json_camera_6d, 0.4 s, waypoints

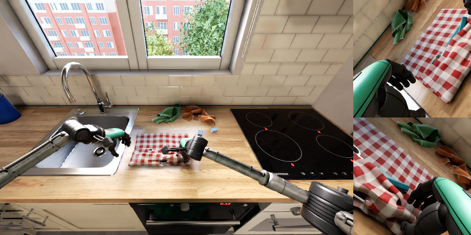R 34 182 628, -4 77 64, -9 -64 77, 35, tips 15 22 124, 21 72 125, 4 72 125, -13 72 122, -28 75 110. L -243 141 596, 4 80 60, -43 56 -71, 50, tips 15 -14 124, 21 -79 126, 4 -80 125, -12 -80 122, -28 -82 110. Base. Head 0 39. Camera 714, 0 -77 -64
{"right": {"position": [0.034, 0.182, 0.628], "rotation": [-0.996, 0.026, -0.089, -0.085, -0.636, 0.767], "gripper": 0.035, "thumb": [0.015, 0.022, 0.124], "index": [0.021, 0.072, 0.125], "middle": [0.004, 0.072, 0.125], "ring": [-0.013, 0.072, 0.122], "little": [-0.028, 0.075, 0.110]}, "left": {"position": [-0.243, 0.141, 0.596], "rotation": [0.904, 0.232, -0.359, -0.426, 0.558, -0.712], "gripper": 0.050, "thumb": [0.015, -0.014, 0.124], "index": [0.021, -0.079, 0.126], "middle": [0.004, -0.080, 0.125], "ring": [-0.012, -0.080, 0.122], "little": [-0.028, -0.082, 0.110]}, "base": [0.000, 0.000, 0.000], "head": [0.001, 0.680]}

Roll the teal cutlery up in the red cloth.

{"right": {"position": [0.034, 0.182, 0.628], "rotation": [-0.996, 0.026, -0.089, -0.085, -0.636, 0.767], "gripper": 0.021, "thumb": [0.015, 0.029, 0.124], "index": [0.021, 0.063, 0.126], "middle": [0.004, 0.064, 0.126], "ring": [-0.013, 0.062, 0.122], "little": [-0.028, 0.067, 0.110]}, "left": {"position": [-0.243, 0.141, 0.596], "rotation": [0.904, 0.232, -0.359, -0.426, 0.558, -0.712], "gripper": 0.050, "thumb": [0.015, -0.013, 0.124], "index": [0.021, -0.080, 0.126], "middle": [0.004, -0.079, 0.125], "ring": [-0.012, -0.080, 0.122], "little": [-0.028, -0.082, 0.109]}, "base": [0.000, 0.000, 0.000], "head": [0.003, 0.681]}
